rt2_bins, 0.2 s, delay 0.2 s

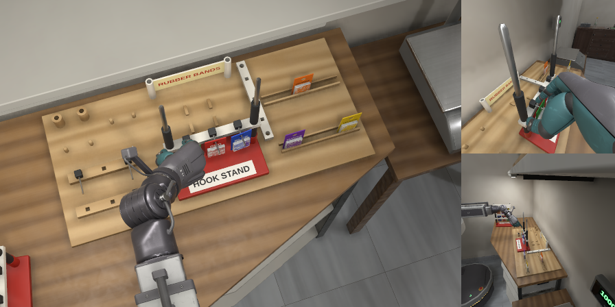R 694 -163 188, 61 6 -79, 8 -100 -2, 16, tips 15 23 122, 15 72 123, 6 36 87, -9 32 79, -18 32 70. Camera 230 -79 1324, 33 -15 -93, -39 -92 1

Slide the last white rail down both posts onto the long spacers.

0 133 106 140 130 153 121 212 128 128 128 128 128 128 128 128 128 128 128 128 128 128 128
